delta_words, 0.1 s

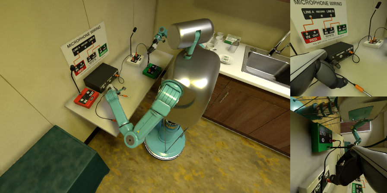R 80 828 1179, -64 77 -2, -6 -8 -99, 23, tips 15 20 124, 15 73 126, 6 44 74. L -167 845 690, 32 83 46, 72 10 -68, 23, tips 15 -21 124, 15 -73 125, 6 -44 74. Base. Camera 960, 5 80 60, 100 -6 0

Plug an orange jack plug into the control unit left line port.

R up 1 tipaway 0 close 1t500499501i500500500m500499500 L right 11 down 8 away 10 tipnear 1 cw 9 close 1t500499500i500500500m500500501 B500500500
